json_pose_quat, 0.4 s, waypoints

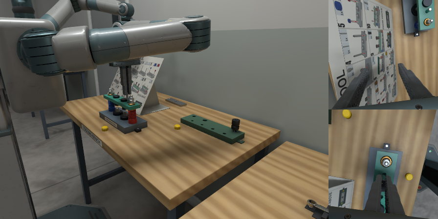R 382 -74 166, 0 0 -100, -100 -5 0, 9. L 544 213 279, 0 0 -100, -100 -6 0, 70. Base. Camera -16 -908 399, 55 76 -33, 81 -59 0
{"right": {"position": [0.382, -0.074, 0.166], "rotation": [0.001, 0.726, -0.688, 0.002], "gripper": 0.009}, "left": {"position": [0.544, 0.213, 0.279], "rotation": [0.001, 0.727, -0.686, -0.001], "gripper": 0.070}, "base": [0.000, 0.000, 0.000]}

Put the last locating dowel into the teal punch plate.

{"right": {"position": [0.381, -0.074, 0.163], "rotation": [-0.002, 0.728, -0.685, -0.002], "gripper": 0.000}, "left": {"position": [0.544, 0.212, 0.279], "rotation": [0.000, 0.728, -0.686, 0.001]}, "base": [0.001, 0.000, 0.000]}
